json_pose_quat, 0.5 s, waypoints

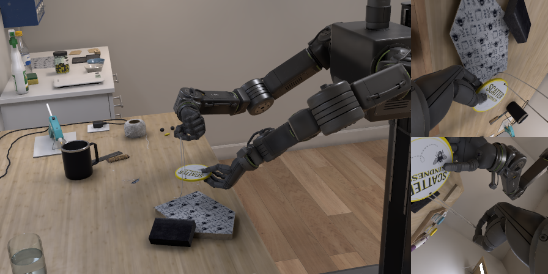R 627 83 211, 69 71 -11, -72 70 0, 0, tips 15 34 90, 16 43 91, 5 37 55, -8 35 49, -18 34 44. L 564 64 90, 81 -59 -2, -9 -15 98, 0, tips 13 -32 104, 18 -45 105, 3 -43 104, -10 -41 102, -24 -41 92. Camera 794 1388 728, -16 -92 -37, -98 19 -5
{"right": {"position": [0.627, 0.083, 0.211], "rotation": [0.615, -0.289, 0.686, 0.261], "gripper": 0.000, "thumb": [0.015, 0.034, 0.090], "index": [0.016, 0.043, 0.091], "middle": [0.005, 0.037, 0.055], "ring": [-0.008, 0.035, 0.049], "little": [-0.018, 0.034, 0.044]}, "left": {"position": [0.564, 0.064, 0.090], "rotation": [0.594, 0.661, 0.268, 0.373], "gripper": 0.000, "thumb": [0.013, -0.032, 0.104], "index": [0.018, -0.045, 0.105], "middle": [0.003, -0.043, 0.104], "ring": [-0.010, -0.041, 0.102], "little": [-0.024, -0.041, 0.092]}}

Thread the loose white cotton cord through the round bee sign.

{"right": {"position": [0.627, 0.083, 0.207], "thumb": [0.015, 0.037, 0.088], "index": [0.017, 0.040, 0.089], "little": [-0.018, 0.035, 0.044]}, "left": {"thumb": [0.011, -0.046, 0.099], "index": [0.017, -0.038, 0.102], "middle": [0.004, -0.039, 0.102], "ring": [-0.010, -0.040, 0.101], "little": [-0.023, -0.041, 0.092]}}
